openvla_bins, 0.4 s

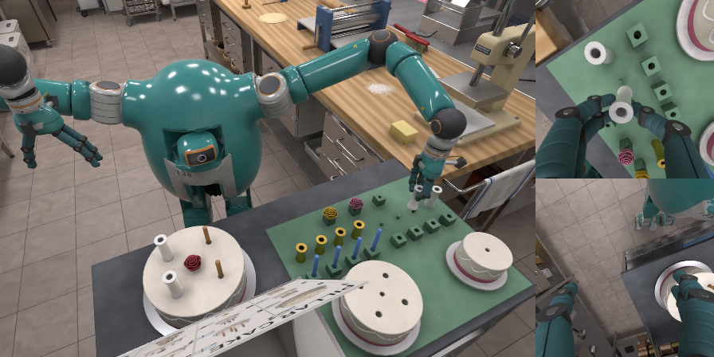R -478 -42 749, 3 71 71, 100 -7 4, 126, tips 0 -75 146, 12 74 147, -12 74 147. L 425 39 905, 3 70 71, -14 71 -69, 17, tips 0 16 146, 12 -20 147, -12 -17 147. Base. Camera 786, -2 -71 -71

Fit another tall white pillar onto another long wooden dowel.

128 128 128 128 128 128 255 128 128 128 128 128 128 128 128 128 66 132 91 127 138 139 4 128 128 128 128 128 128 128 128 128 128 128 128
